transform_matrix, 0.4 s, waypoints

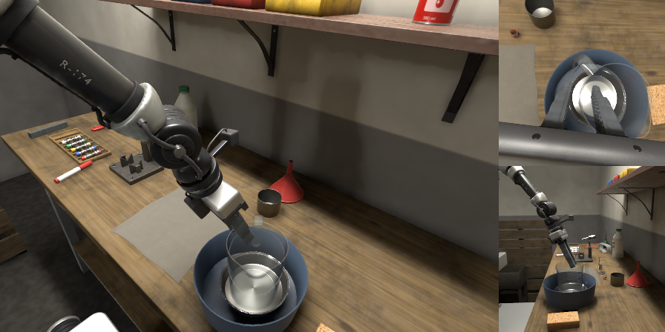R 498 -142 148, 41 -14 -90, -18 -98 7, 34. Camera 185 -403 573, 66 52 -54, 64 -77 5
matrix: 0.892 -0.180 0.415 0.498 -0.134 -0.981 -0.138 -0.142 0.432 0.067 -0.900 0.148; gripper: 0.034

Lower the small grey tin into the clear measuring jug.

matrix: 0.888 -0.214 0.407 0.510 -0.178 -0.976 -0.124 -0.132 0.424 0.037 -0.905 0.196
